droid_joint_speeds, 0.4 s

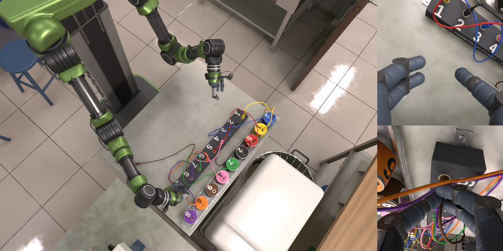R joints 17 40 64 48 -71 158, 748 -267 84, 4 53 -85, -96 -20 -17, 0, tips 0 -6 145, 12 4 145, -12 9 147. L joints 5 19 124 40 -100 128, 588 184 184, 35 -2 -94, 41 -89 18, 36, tips 0 27 145, 12 -26 147, -12 -26 147. Torso joints 535. Base. Camera 855 -362 1369, -21 26 -94, 76 65 1

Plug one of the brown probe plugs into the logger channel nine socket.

[0.01, 0.02, -0.01, 0.00, -0.01, 0.00, 0.70, 0.000, -0.053, 0.006, 0.000, 0.052, 0.005, 0.000, 0.046, 0.004, 0.00, 0.00, -0.01, 0.00, 0.00, 0.00, 0.71, 0.000, 0.000, 0.000, 0.000, 0.000, 0.000, 0.000, 0.000, 0.000, 0.000, 0.000, 0.000, 0.000]
